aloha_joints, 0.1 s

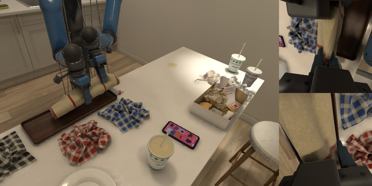R joints 16 3 121 4 -113 -104, 454 -311 984, 20 0 -98, 98 0 20, 54. L joints -57 23 98 -22 -101 -48, 438 -185 1026, 47 -4 -88, -88 11 -47, 16. Torso joints 753. Base. Camera 1044 -642 1560, -49 61 -63, 73 68 9
[-0.995, 0.395, 1.703, -0.385, -1.768, -0.840, 0.17, 0.285, 0.058, 2.104, 0.065, -1.965, -1.822, 0.58, 0.753, 0.000, 0.000, 0.000]

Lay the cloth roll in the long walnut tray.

[-0.991, 0.389, 1.716, -0.389, -1.779, -0.848, 0.09, 0.284, 0.057, 2.105, 0.061, -1.963, -1.822, 0.49, 0.753, 0.000, 0.000, 0.000]
